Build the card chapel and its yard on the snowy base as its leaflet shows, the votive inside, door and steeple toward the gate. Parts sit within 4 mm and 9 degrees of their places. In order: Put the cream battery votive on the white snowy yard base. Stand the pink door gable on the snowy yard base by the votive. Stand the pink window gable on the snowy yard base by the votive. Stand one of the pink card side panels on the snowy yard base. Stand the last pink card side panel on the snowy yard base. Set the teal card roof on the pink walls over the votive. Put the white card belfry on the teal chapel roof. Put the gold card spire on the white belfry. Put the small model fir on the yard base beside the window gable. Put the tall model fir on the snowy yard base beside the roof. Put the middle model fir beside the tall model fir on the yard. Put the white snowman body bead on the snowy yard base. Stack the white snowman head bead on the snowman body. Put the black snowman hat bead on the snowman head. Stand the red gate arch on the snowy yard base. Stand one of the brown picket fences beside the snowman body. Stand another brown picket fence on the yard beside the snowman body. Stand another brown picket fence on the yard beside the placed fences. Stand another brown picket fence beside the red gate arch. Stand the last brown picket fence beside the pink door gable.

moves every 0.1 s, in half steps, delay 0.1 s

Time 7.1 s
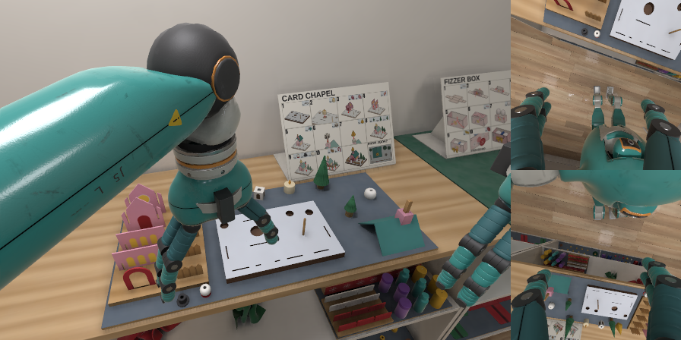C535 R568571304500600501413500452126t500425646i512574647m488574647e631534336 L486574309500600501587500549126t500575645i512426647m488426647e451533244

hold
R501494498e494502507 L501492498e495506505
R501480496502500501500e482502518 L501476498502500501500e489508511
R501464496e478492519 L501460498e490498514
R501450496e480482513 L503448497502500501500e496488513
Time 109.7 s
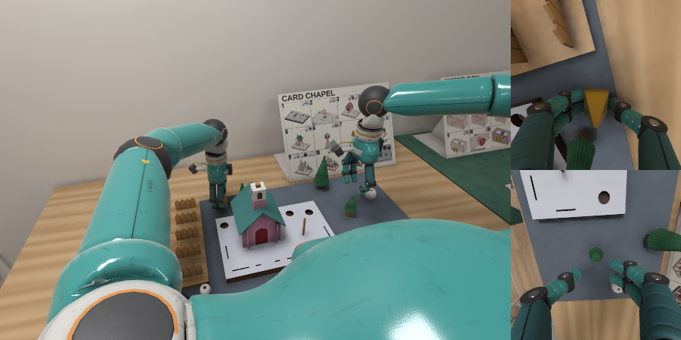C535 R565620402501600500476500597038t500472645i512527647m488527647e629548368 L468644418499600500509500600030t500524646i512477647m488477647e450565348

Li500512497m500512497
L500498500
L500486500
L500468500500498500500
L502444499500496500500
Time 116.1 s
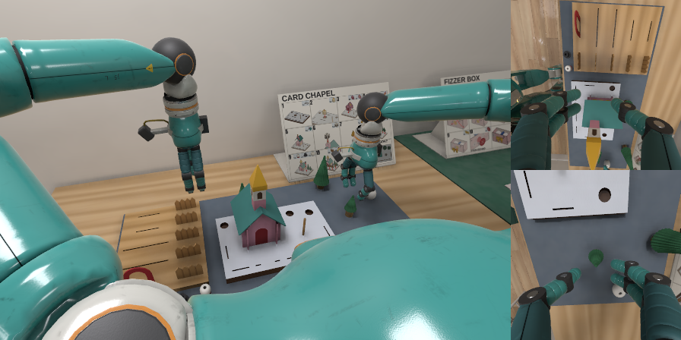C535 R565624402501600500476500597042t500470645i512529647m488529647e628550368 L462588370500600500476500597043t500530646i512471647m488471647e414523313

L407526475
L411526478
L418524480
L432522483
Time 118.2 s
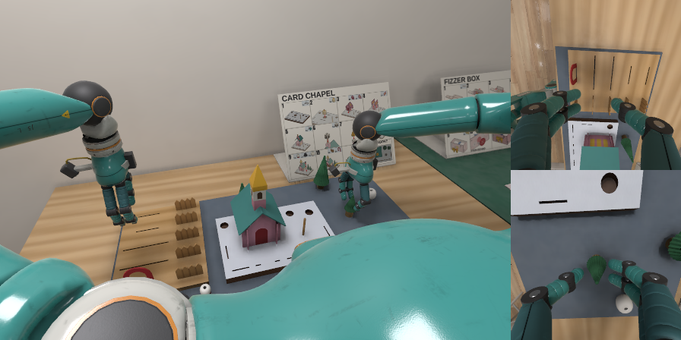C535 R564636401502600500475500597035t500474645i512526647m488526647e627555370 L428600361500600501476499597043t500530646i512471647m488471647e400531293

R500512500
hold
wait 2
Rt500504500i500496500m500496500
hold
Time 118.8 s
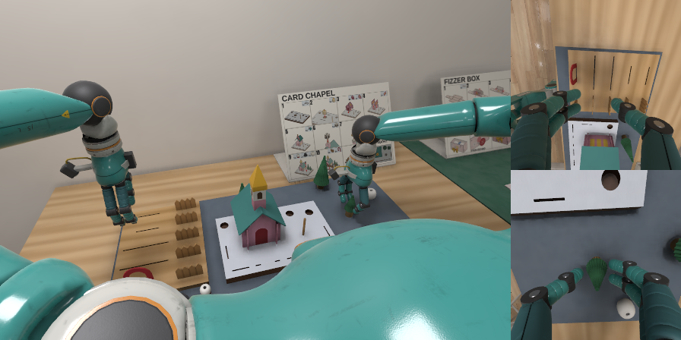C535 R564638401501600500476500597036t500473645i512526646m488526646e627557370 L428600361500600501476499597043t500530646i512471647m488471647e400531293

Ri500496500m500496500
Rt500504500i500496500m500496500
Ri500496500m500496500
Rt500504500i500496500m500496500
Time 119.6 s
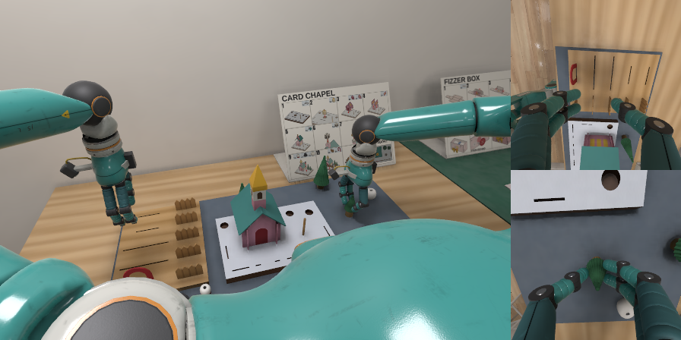C535 R564638401501600500476500597019t500481645i512518647m488517646e627556370 L428600361500600501476499597043t500530646i512471647m488471647e400531293

Rt500501500i500499500m500499500
Rt500505499i500496499m500497499
Rt500508497i500494498m500496498
Rt500506498i500496499m500497499
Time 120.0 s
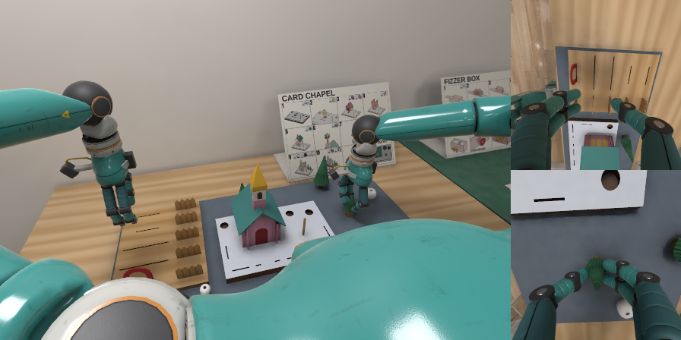C535 R564638401501600500476500597018t500482645i512517647m488516647e627556370 L428600361500600501476499597043t500530646i512471647m488471647e400531293

Rt500506498i500495499m500495499
Rt500506498
R500492500m500495498
R498476500
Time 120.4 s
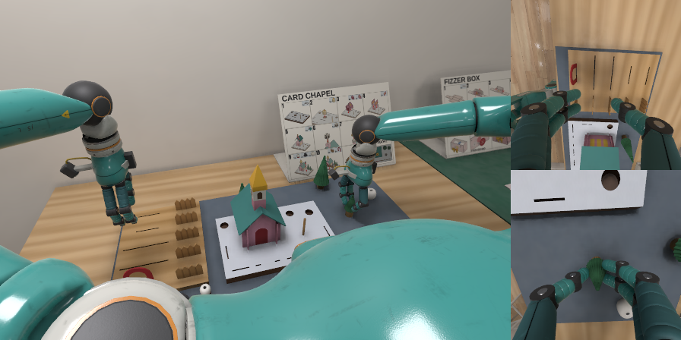C535 R564638401501600500476500597017t500483645i512517647m488516647e627556370 L428600361500600501476499597043t500530646i512471647m488471647e400531293

R484458498i500494498m500495498
R464442495t500507498e479470509
R442436492e461468517
R422436489
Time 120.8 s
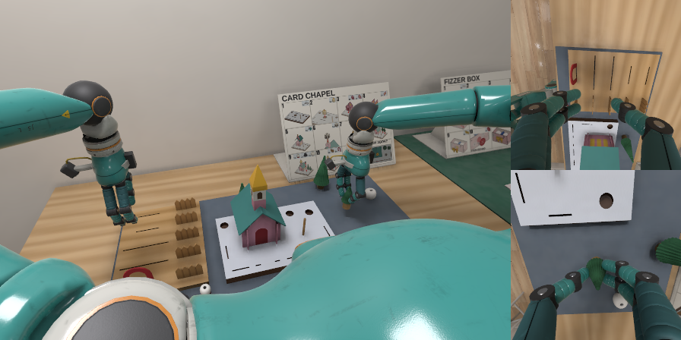C535 R559627401501600500476500597016t500483645i512517647m488516646e625552371 L428600361500600501476499597043t500530646i512471647m488471647e400531293

R411440486
R409444486m500495498
R407444485t500508497i500494498
R407444485e420474515
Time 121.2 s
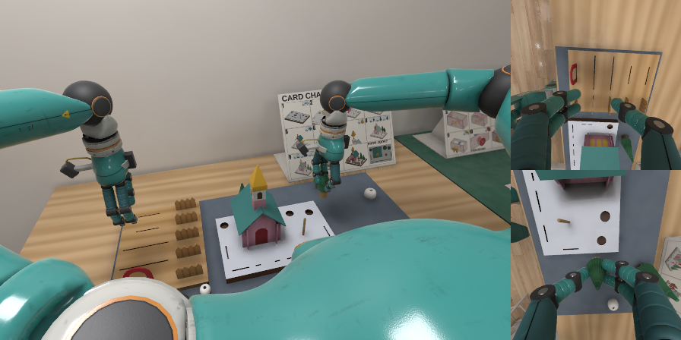C535 R540614398502600500476500597016t500483645i512517647m488516646e611547376 L428600361500600501476499597043t500530646i512471647m488471647e400531293

R407444485m500494498e417472511
R409444486e417474504 Le504492501
R409446486500500502500i500493497e414474499
R409446486
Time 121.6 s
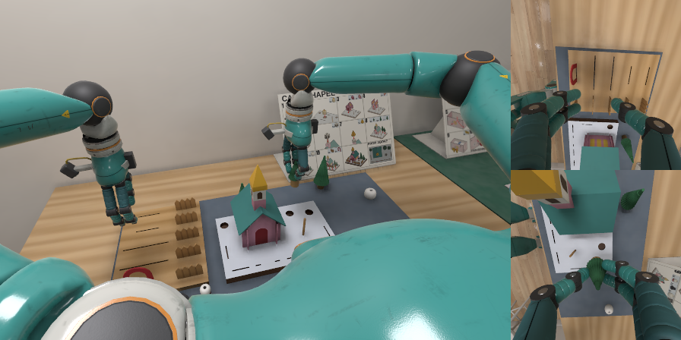C535 R519602395501600500476500597016t500483645i512517647m488516646e593542378 L428600361500600501476499597043t500530646i512471647m488471647e400531293

R409448486
R407444485
R409446486
R411450486
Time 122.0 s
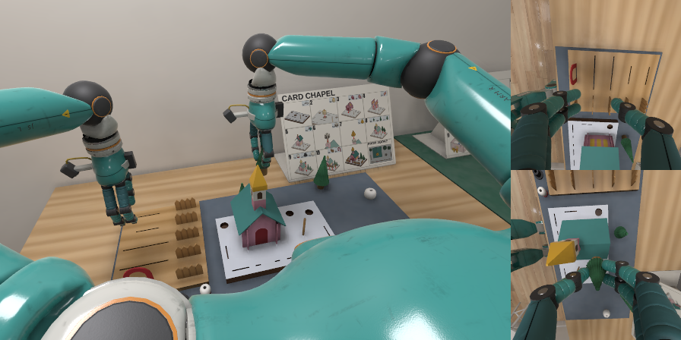C535 R499590392501600500476500597016t500483645i512516646m488516646e573537376 L428600361500600501476499597043t500530646i512471647m488471647e401530293

R417462488
R427480488
R440502492
R452522494
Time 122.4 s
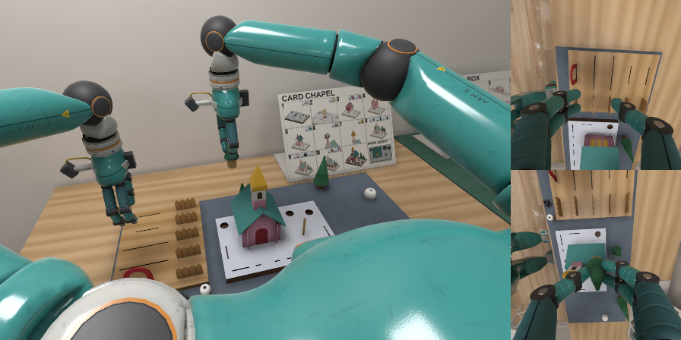C535 R481583389501600500476501597016t500483645i512516646m488516646e553534368 L428600361500600501476499597043t500530646i512471647m488471647e401530293

R464548495e465520485
R476572498e480532497
R485590501e492544506
R494602501e501552513
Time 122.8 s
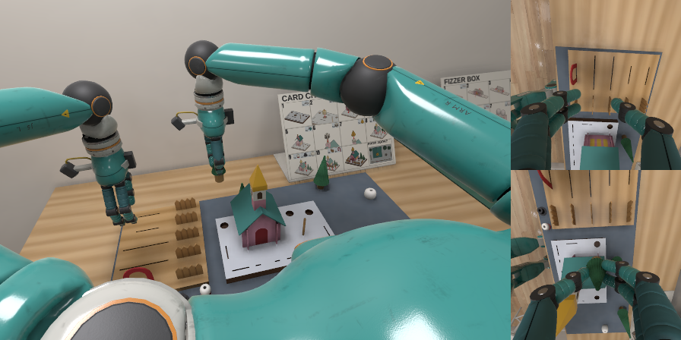C535 R474595389501600500476500597016t500483645i512516646m488516646e544539364 L428600361500600501476499597043t500530646i512471647m488471647e401530293

R500604500e505554514
R502604500e502556509
R500594500e499550504
R500580500
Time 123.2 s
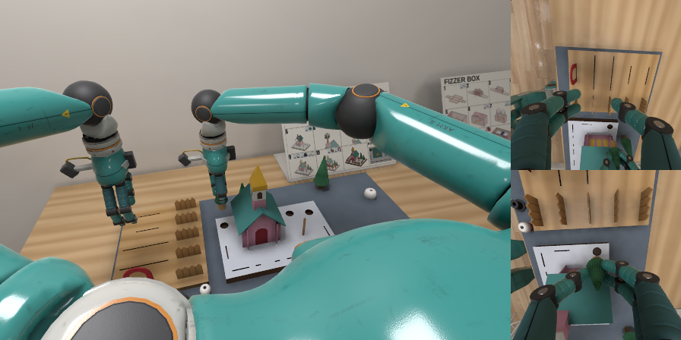C535 R474618389501600500476500597016t500483645i512516646m488516646e544551367 L428600361500600501476499597043t500530646i512471647m488471647e401530293

R500562500
R500540500
R500524500
R500510502
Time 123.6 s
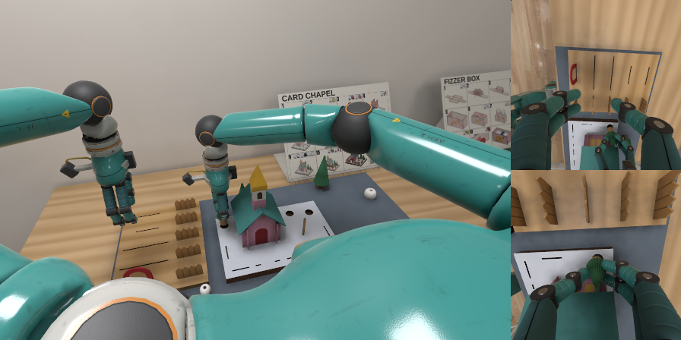C535 R474630388501600500476500597016t500483645i512516646m488516646e543559367 L428600361500600501476499597043t500530646i512471647m488471647e401530292

hold
hold
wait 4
R502502500
R501506502
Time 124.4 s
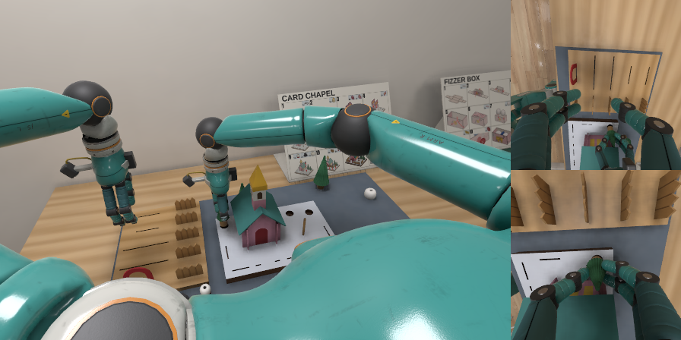C535 R474631389501600500476500597016t500483645i512516646m488516646e543560366 L428600361500600501476499597043t500530646i512471647m488471647e401530293

R501506502
R500506500
R500506500
R500508500
